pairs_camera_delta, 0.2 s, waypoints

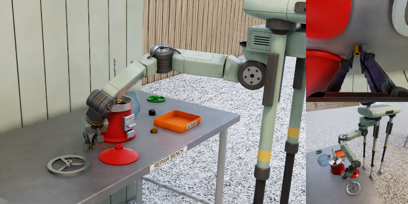R -239 151 1541, -25 62 75, -91 11 -39, 16. Base. Camera 645, 2 -95 -30

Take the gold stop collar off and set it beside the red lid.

position x=+0 y=+6 z=+2 rotation rx=-0.2 ry=-0.1 rz=+0.0 grip=-16 | base forward=+0 left=+0 turn_left=+0.0
